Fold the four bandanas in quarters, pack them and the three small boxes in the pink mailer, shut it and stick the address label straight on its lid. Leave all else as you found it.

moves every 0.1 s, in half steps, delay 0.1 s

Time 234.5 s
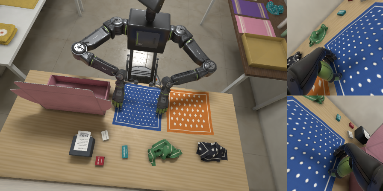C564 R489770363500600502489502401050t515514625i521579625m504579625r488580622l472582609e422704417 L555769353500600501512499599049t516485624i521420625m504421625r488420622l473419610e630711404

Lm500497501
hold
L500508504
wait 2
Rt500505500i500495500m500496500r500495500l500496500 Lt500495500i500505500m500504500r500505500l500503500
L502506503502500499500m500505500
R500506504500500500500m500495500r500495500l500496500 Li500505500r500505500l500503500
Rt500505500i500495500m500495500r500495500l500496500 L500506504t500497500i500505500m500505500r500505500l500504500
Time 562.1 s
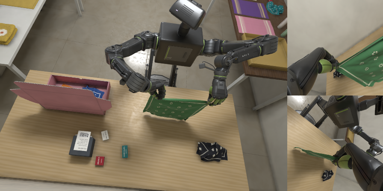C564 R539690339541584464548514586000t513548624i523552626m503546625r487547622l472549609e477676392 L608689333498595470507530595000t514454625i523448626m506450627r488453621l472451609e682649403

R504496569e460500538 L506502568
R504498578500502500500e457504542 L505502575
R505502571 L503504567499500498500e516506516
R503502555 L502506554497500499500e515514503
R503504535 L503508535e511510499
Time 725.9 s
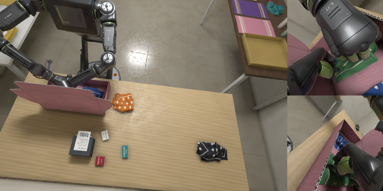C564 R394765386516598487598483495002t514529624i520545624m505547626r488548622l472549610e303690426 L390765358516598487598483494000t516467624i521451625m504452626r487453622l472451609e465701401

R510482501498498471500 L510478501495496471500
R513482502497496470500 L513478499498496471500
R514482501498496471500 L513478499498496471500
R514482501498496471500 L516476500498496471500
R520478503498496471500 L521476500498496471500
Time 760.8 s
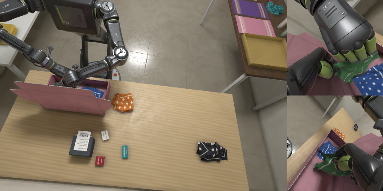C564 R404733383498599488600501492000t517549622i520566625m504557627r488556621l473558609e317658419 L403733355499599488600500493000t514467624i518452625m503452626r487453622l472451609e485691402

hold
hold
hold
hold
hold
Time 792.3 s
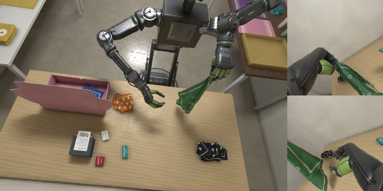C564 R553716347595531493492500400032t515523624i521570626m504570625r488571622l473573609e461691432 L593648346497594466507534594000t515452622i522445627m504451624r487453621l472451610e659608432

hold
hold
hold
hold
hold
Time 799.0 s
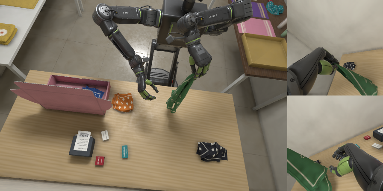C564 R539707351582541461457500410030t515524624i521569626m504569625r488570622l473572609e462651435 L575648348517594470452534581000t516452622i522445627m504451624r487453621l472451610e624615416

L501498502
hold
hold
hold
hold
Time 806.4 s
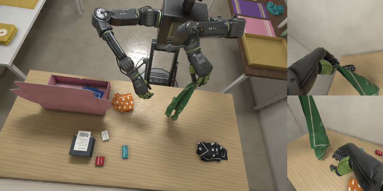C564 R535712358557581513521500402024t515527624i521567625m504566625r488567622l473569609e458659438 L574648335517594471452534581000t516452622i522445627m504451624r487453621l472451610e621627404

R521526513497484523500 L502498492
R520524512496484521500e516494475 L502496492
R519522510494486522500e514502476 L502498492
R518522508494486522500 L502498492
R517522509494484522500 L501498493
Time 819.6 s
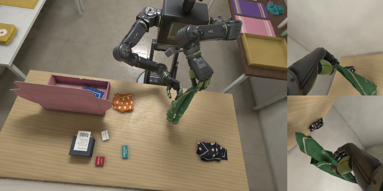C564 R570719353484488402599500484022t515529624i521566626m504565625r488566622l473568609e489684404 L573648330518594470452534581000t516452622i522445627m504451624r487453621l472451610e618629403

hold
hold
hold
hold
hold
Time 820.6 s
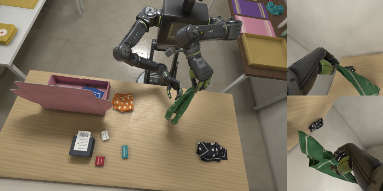C564 R570719353484488402599500484022t515529624i521566626m504565625r488566622l473568609e489684404 L573648330518594470452534581000t516452622i522445627m504451624r487453621l472451610e618629403

hold
R503498498
R503498494
R504498491
R505498488
R505498488
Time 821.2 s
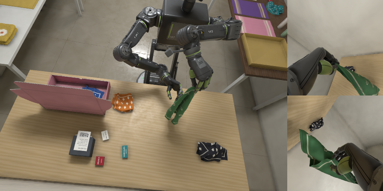C564 R570720351484488402599500484022t515529624i521566626m504565625r488566622l473568609e489684403 L573648330518594470452534581000t516452622i522445627m504451624r487453621l472451610e618629403

R504498486
R503496485
R502496487
R501496490
R502498495
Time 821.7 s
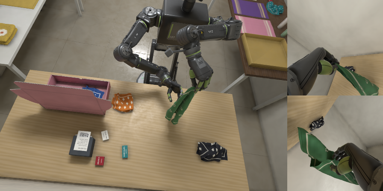C564 R571719347484488402599500484022t515529624i521566626m504565625r488566622l473568609e490684403 L573648330518594470452534581000t516452622i522445627m504451624r487453621l472451610e618629403

R502498499
hold
hold
hold
hold
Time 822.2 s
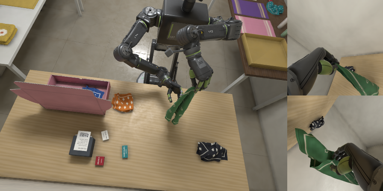C564 R571719346484488402599500484022t515529624i521566626m504565625r488566622l473568609e490684403 L573648330518594470452534581000t516452622i522445627m504451624r487453621l472451610e618629403

hold
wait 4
R502496508 L502498503496500497500t502482491
R503496517502500499500 L502498503491500496500t502484492i498518493m500504498e503508494
R502496524504500500500 L503498505486500492500t501485493i498517493
R501496527506500499500 L503500505483500489500t501486494i497516494e507510492
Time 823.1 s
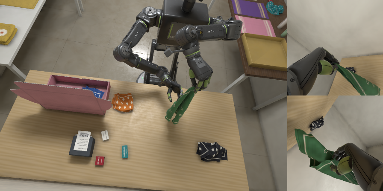C564 R571719348484490402599500484022t515529624i521566626m504565625r488566622l473568609e489684403 L573648330520592466453539579000t517453623i525445627m504451624r487453621l472451610e618630402

R501494527506500499500 L503500505481500490500m501503498
R500494525506500499500e497490502 L501500506483500489500t500487494i495514494e505516488
R500494521506500499500 L501500506483500489500
R500494516509502500500 L502502503483500489500m500503499
R502494515508502498500 L502500503483500489500t502488495i499515495
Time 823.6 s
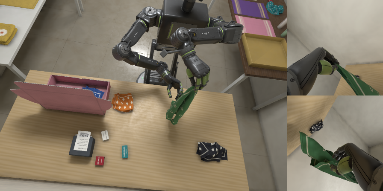C564 R570719355484496401599500484022t515529624i521566626m504565625r488566622l473568609e488681404 L573648330529582451458557571000t515452622i521445627m504451624r487453621l472451610e620632400

R502494515506502499500 L501498506481500490500e501516490
R501494513506502499500 L501498506481500490500e503524485
R501492511508502498500 L502500503483500489500e501522486
R501492511508502498500 L502498503483500489500t501486494
R501492511509504500500 L502500503483500489500e500516491
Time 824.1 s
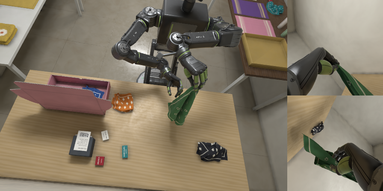C564 R570718358482504402598500482022t515529624i521566626m504565625r488566622l473568609e487680404 L573648331537569438465572560000t516454623i522446627m504452624r487453621l472451610e620636398

R501492511507504501500 L500498504481500490500e500522488
R503494510506502499500 L500498504481500490500e499526487
R501494506508502498500 L502498503483500489500e499526487
R500492504508502498500 L502500503483500489500e502524487
R502492503506502499500 L502498503484500493500
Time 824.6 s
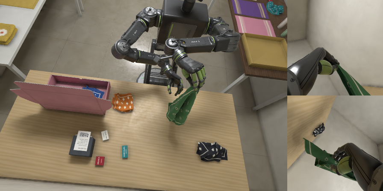C564 R570717360480511403598500480022t515529624i521566626m504565625r488566622l473568609e487678404 L573647331543553427473585546000t516454623i522446627m504452624r487453621l472451610e620642394

R502494503 L502498503490500494500e501514493
hold
hold
hold
hold
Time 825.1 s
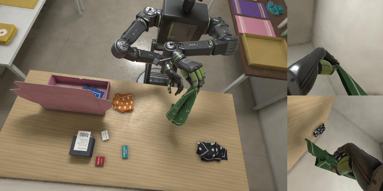C564 R570716360479513403598500479022t515529624i521566626m504565625r488566622l473568609e487677404 L573647331545547424476588541000t516454623i522446627m504452624r487453621l472451610e620644393

R503498501
hold
hold
hold
hold
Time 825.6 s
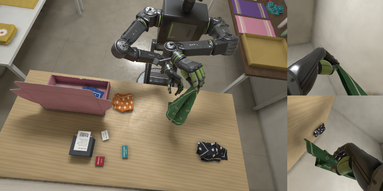C564 R570716360479513403598500479022t515529624i521566626m504565625r488566622l473568609e487677404 L573647331545547424476588541000t516454623i522446627m504452624r487453621l472451610e620643393

hold
hold
hold
hold
hold
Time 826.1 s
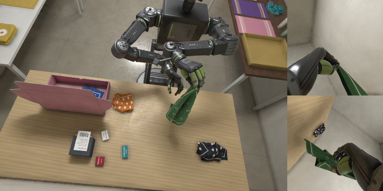C564 R570716360479513403598500479022t515529624i521566626m504565625r488566622l473568609e487677404 L573647331545547424476588541000t516454623i522446627m504452624r487453621l472451610e620643393

hold
hold
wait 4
R501502502 L502502503
R500506500 L502506503e501516493
R500510500 L501510502e499516494
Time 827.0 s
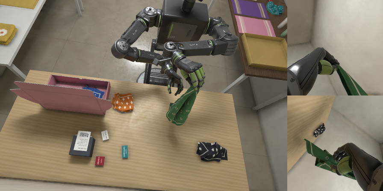C564 R569717360479514403598500479022t515529624i521566626m504565625r488566622l473568609e487678404 L573648331545547424476588541000t516454623i522446627m504452624r487453621l472451610e620645393

R502512499498500501500 L503512501e496506497
R502512499496500500500 L502512503e497498502
R502512499 L500514504e497498502
R502514499498500501500 L499514503e494500501
R501514497498500501500 L499512503e494498501
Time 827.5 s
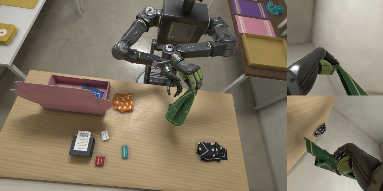C564 R569721359479511403598500479022t515529624i521566626m504565625r488566622l473568609e487681404 L573652331545547424476588541000t516454623i522446627m504452624r487453621l472451610e620645393

R499514498498500501500 L501514502e494500501
R500514500497500502500 L502514503e496502500
R502514499 L500514504e494502501
R501512497 L500512504e494500501
R500508500498500501500 L501510502e496502500
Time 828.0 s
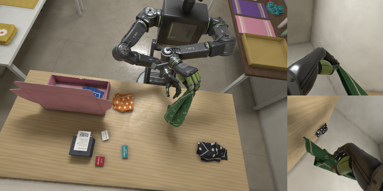C564 R569725358479509403598500479022t515529624i521566626m504565625r488566622l473568609e488684404 L572657331545547424476588541000t516454623i522446627m504452624r487453621l472451610e618645393

R500506500 L501506502e496502500
hold
hold
L504498503
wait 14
R503502496497500499500t500499500
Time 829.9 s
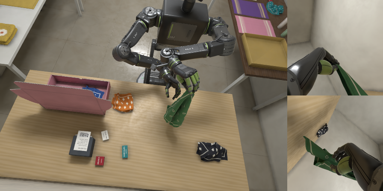C564 R568726357479509403598500478022t515529624i521566626m504565625r488566622l473568609e488685404 L572658331545547424476588541000t516454623i522446627m504452624r487453621l472451610e618645393

R501504490496500500500
R500506484494500501500
R499508478492500502500
R499508478490498503500e505502497
R499506478490498503500
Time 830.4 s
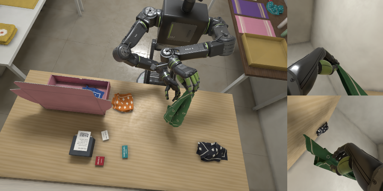C564 R568728353478503402598500478022t515528624i521566626m504565625r488566622l473568609e489687404 L572658331545547424476588541000t516454623i522446627m504452624r487453621l472451610e618645393

R500502475
R497502474
R497500474
R496500477
R497498481
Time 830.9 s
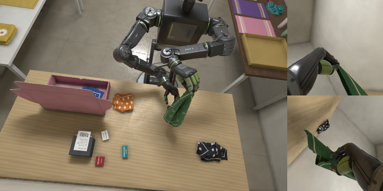C564 R567729345479500402598500479022t515528624i521566626m504565625r488566622l473568609e489687404 L572658331545547424476588541000t516454623i522446627m504452624r487453621l472451610e618645393

R498498488
hold
hold
hold
R502496499t500505500i500494500m500495500r500495500l500495500
hold
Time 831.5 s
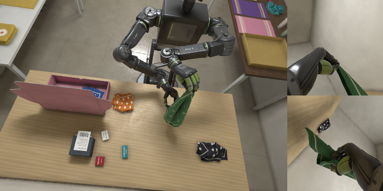C564 R566729343479500402598500479022t515528624i521566626m504565625r488566622l473568609e489687404 L572658331545547424476588541000t516454623i522446627m504452624r487453621l472451610e618645393

R501494497t500505500i500493500m500495500r500495500l500495500
R501496497t500505500i500493500m500495500r500495500l500495500
Rt500505500i500493500m500495500r500495500l500495500
Rt500505500i500493499m500495500r500495500l500495500
Rt500505500i500493499m500495500r500495500l500494500
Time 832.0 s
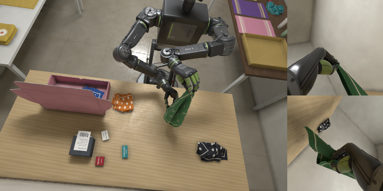C564 R566729342479500402598500479004t515536625i521554626m504557625r488557622l472559609e489686404 L572658331545547424476588541000t516454623i522446627m504452624r487453621l472451610e618645393

Rt500505500i500494499m500495500r500495500l500494500
Rt500506500i500495499m500495500r500495500l500494500
Rt500508500m500495500r500495500l500494500
Rm500495500r500495500
Rt501508497i499495498m500498499
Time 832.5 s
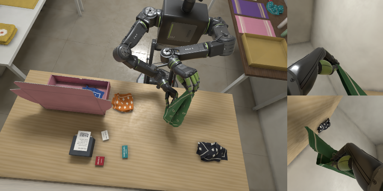C564 R566729342479500402598500479000t514539626i522551626m504551626r488550622l472550610e489686404 L572658331545547424476588541000t516454623i522446627m504452624r487453621l472451610e618645393

Rt502517494i498491496m501494497
Rt503524492i498487495m501492496
Rt503524492
hold
Rt503523491
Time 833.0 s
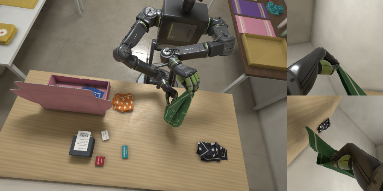C564 R566729342479500402598500479000t514541626i522550626m504550627r488547622l472549609e489686404 L572658331545547424476588541000t516454623i522446627m504452624r487453621l472451610e618645393

Ri498487495
R499494503503498501500 L505498504
R494490506507496501500e487480505 L510498506504504503500
R486486508512490500500e471466514 L516496507506506503500
R481480511517486497500e460456522 L520494512509508504500
R476476511520484498500 L521496513513508507500
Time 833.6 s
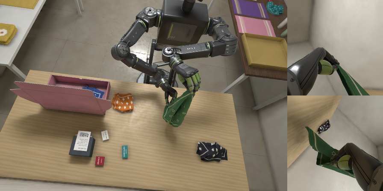C564 R564727343484507401599501484000t515541626i522550626m504550626r488547622l472549609e483679407 L574658332542550425476586544000t516454623i522446627m504452624r487453621l472451610e623643393

R476478511521484500500 L523496512513508507500
R476478511522484499500 L524496510510510506500
R478476510521484497500 L525496511510510506500
R480474509520484498500 L525496511513508507500
R480474509521484500500 L525496511513508507500
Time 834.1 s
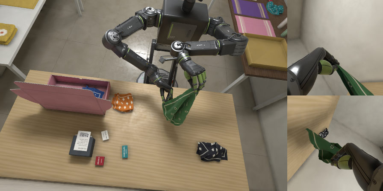C564 R558722346500526403600501500000t514541626i522550626m504550626r488547622l472549609e471668417 L579658334532561427476579556000t515454623i522446627m504452624r487453621l472451610e634642392

R483474510522484502500 L525496511512510505500
R482474508520482503500 L527498512512510505500
R482472508517482506500 L528498514512510505500
R483472510516482507500 L527502512511508503500
R484472509517480509500 L529504511511508503500
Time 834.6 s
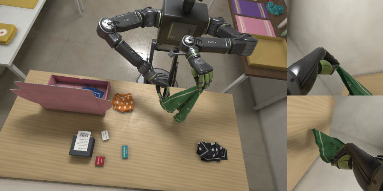C564 R553716348514543411598503517000t514541626i522550625m504550626r488547622l472549609e466658426 L585658337523570432478571567000t515454623i522446627m504452625r487453621l472451610e646642393

R486472508515480510500 L531506510513510502500
R486470508515480510500 L532508512513510502500
R486472508517480509500 L532510512511510503500
R486470508517482509500 L530510513512510505500
R488468507515482510500 L530512513514508504500m501503498
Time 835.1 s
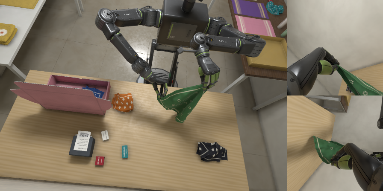C564 R549710350526555421593507535000t514541626i522549625m504550626r488547622l472549609e466652429 L592660340516577438482564575000t515454623i522446627m504452625r487453621l472451610e656644394

R490468506515480510500 L529512511513508502500
R490468508515480510500 L527514512511510503500
R489466509515480510500e511490491 L525514511511510503500
R490464508513480511500e509500488 L523514512513510502500
R490466508510480510500 L521514513513510502500
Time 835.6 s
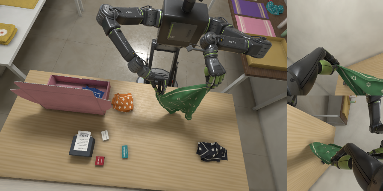C564 R545701353534569436583509555000t514541626i522549625m504550626r488547622l472549609e469646428 L599665343508584447489554584000t515454623i522446627m504451625r487453621l472451610e669649397

R490466508510478510500 L521516513510510501500
R490462508509478511500 L519518514512510500500
R493460508509478511500 L518520513512512500500e531510515
R493458508509478511500 L518522513512512500500
R495458507508478510500 L517522514512510500500
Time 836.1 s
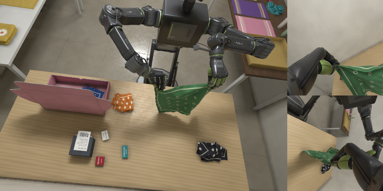C564 R542692355538577449570511570000t514541626i522549625m504550626r488547622l472549609e474643425 L603671346502589455496545589000t515454623i522446627m504451625r487453621l472451610e677652400

R494458506508478510500 L515524515512510500500e524528507
R492458507509478511500 L514526513510512501500
R497462506506480510500 L513524511510510501500
R498470505505484509500 L509516511507506501500
R498482505503492505500 L504510507504504500500
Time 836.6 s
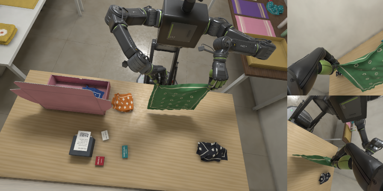C564 R541681356540584464552512585000t513541626i522549625m504550626r488547622l472549609e483639419 L608678350498594465506535593000t515454623i522446627m504451625r487453621l472451610e684658403

hold
R499496503 L499498503
R499498503
hold
hold
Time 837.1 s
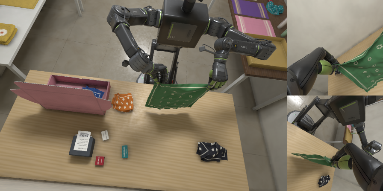C564 R540680357540585465550512586000t513541626i522549625m504550626r488547622l472549609e484638419 L608679350497594466507534594000t515454623i522446627m504451625r487453621l472451610e685658403

hold
hold
hold
hold
hold
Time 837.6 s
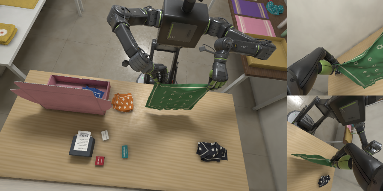C564 R540680357540585465550512586000t513541626i522549625m504550626r488547622l472549609e484638419 L608679350497594466507534594000t515454623i522446627m504451625r487453621l472451610e685658403

hold
hold
hold
hold
hold
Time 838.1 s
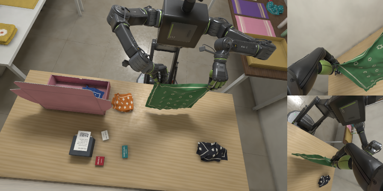C564 R540680357540585465550512586000t513541626i522549625m504550626r488547622l472549609e484638419 L608679350497594466507534594000t515454623i522446627m504451625r487453621l472451610e685658403

hold
hold
hold
hold
hold
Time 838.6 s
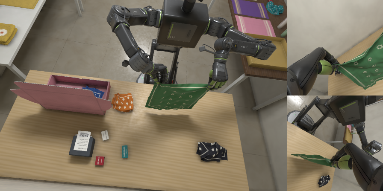C564 R540680357540585465550512586000t513541626i522549625m504550626r488547622l472549609e484638419 L608679350497594466507534594000t515454623i522446627m504451625r487453621l472451610e685658403

hold
hold
R499500514503498501500 L503500514502500499500
R498502526504498500500 L507502526504500500500
R497506536506500499500 L510508535507500501500
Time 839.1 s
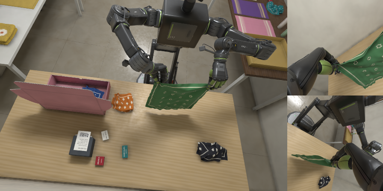C564 R540680358540586467549511587000t513541626i522549625m504550626r488547622l472549609e483638419 L608680352498594467507533594000t515454623i522446627m504451625r487453621l472451610e685658403

R497512540509500500500 L512514542509500500500
R499518539511500499500 L509518541509500500500
R499522535511500499500 L508522535509500500500
R500526530509500500500 L505526529508500498500
R501530527506500499500e490504506 L503530526508500498500
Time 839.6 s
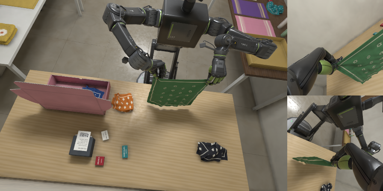C564 R540686369540588475549503587000t513541626i522549625m504550626r488547622l472549609e477640423 L611686363498597475507525597000t515454623i522446627m504451625r487453621l472451610e689660406

R501536522506500499500 L501536522508500498500
R501538518 L501540518506500499500
R500538504500500500500 L501538506500500500500
R499534494496500500500 L501534493497500502500
R498530480494500501500 L499530482494500501500e504514500
